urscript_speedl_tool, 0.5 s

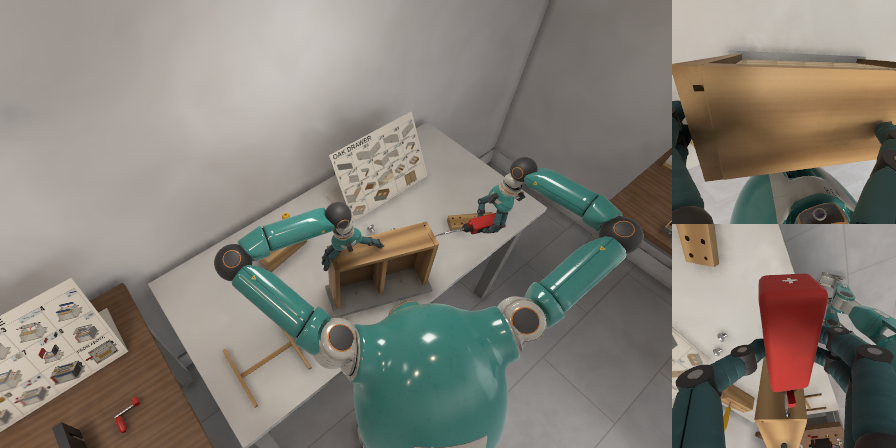R 466 1128 847, -25 97 -7, 32 1 -95, 35, tips 0 -22 142, 12 30 147, -12 29 147. L 34 1140 725, 18 98 6, 94 -19 27, 126, tips 0 92 134, 12 -91 136, -12 -91 136. Base. Camera 1403, -1 80 60, 100 2 0

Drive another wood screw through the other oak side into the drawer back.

speedl(in_tool([0.000, 0.000, 0.000, 0.00, 0.00, 0.00]), a=5) # right
rq_move(215) # right
set_thumb([0.000, 0.000, 0.000]) # right
set_index([0.000, 0.000, 0.000]) # right
set_middle([0.000, 0.000, 0.000]) # right
speedl(in_tool([0.000, 0.000, 0.000, 0.00, 0.00, 0.00]), a=5) # left
rq_move(0) # left
set_thumb([0.000, 0.000, 0.000]) # left
set_index([0.000, 0.000, 0.000]) # left
set_middle([0.000, 0.000, 0.000]) # left
set_base([0.000, 0.000, 0.000])
